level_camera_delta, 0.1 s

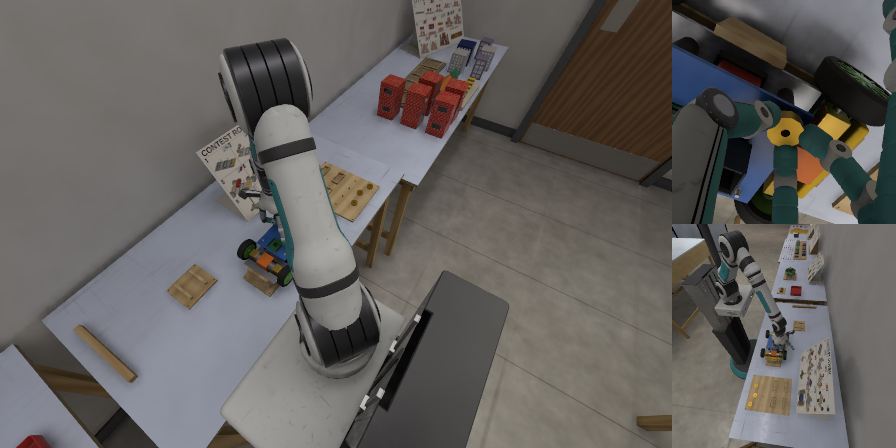R -186 771 575, 0 100 0, 85 0 53, 19, tips 0 -17 145, 92 -30 144, 12 13 146, -9 14 146, -90 -29 144. Base. Camera 1735, 0 81 59, 100 0 0

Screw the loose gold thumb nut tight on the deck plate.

R500498500500500500485t500519488i498501501m484488489r509483489l501500500 B500500500
